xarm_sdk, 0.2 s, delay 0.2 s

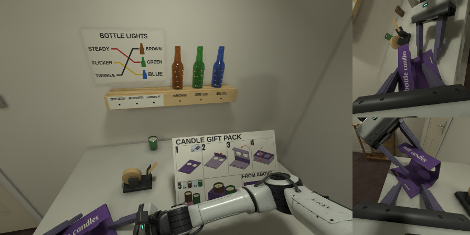R 410 101 818, 32 82 -48, 94 -35 2, 66. L 432 165 873, 67 -46 -59, -73 -24 -64, 74. Base. Camera 154 -33 1361, 82 -32 -47, -36 -93 0
right.set_servo_cartesian([409.7, 100.6, 818.1, 177.7, -61.4, 71.4])
right.set_gripper_position(435)
left.set_servo_cartesian([432.1, 165.2, 872.7, -132.3, -29.6, -100.0])
left.set_gripper_position(490)
base.move(0.0, 0.0, 0.0)

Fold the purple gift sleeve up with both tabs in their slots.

right.set_servo_cartesian([396.6, 94.2, 810.6, 179.9, -60.1, 70.4])
left.set_servo_cartesian([410.7, 158.1, 860.7, -140.9, -33.1, -95.9])
left.set_gripper_position(489)
base.move(-0.1, 0.0, 0.0)
